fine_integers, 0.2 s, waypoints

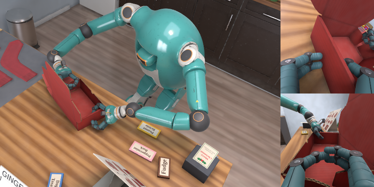R 552 -93 79, 8 99 -15, 99 -6 12, 0, tips 0 -4 127, 12 1 129, -12 0 129. L 551 96 27, 54 -63 -56, -43 -78 46, 28, tips 0 26 130, 12 -19 130, -12 -18 129. Base. Camera 1001 817 1128, -50 -48 -72, -77 63 12
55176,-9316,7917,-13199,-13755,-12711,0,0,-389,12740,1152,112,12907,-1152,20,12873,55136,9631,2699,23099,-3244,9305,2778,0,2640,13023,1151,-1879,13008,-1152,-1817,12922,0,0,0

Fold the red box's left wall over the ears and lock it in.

55375,-9319,7259,-13196,-13616,-12652,0,0,200,12347,1152,-304,12656,-1152,-298,12648,55228,9528,2051,22844,-3555,9878,1235,0,1540,12422,1151,-1107,12731,-1152,-984,12612,-38,-4,-2
